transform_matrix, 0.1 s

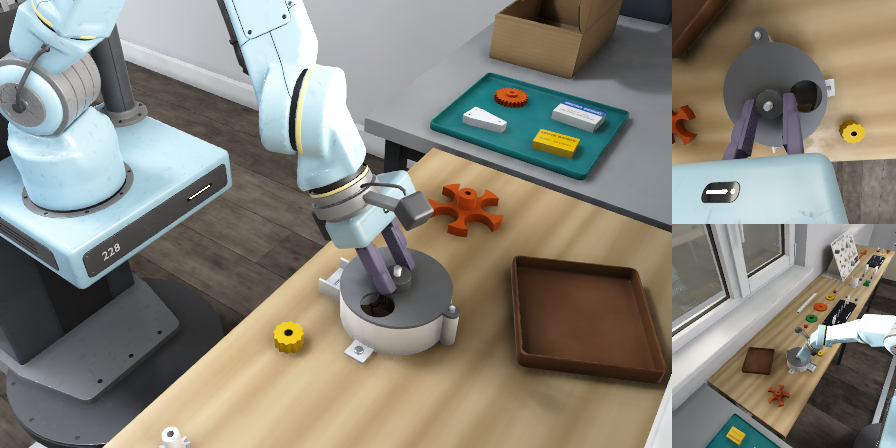R 628 -4 63, 51 2 -86, 2 -100 -1, 29. Camera 857 -409 518, -45 62 -64, 81 59 0
matrix: 0.860 0.021 0.510 0.628 0.014 -1.000 0.018 -0.004 0.510 -0.009 -0.860 0.063; gripper: 0.029

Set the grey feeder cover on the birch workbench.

matrix: 0.860 0.022 0.510 0.628 0.014 -1.000 0.018 -0.004 0.510 -0.008 -0.860 0.069; gripper: 0.020
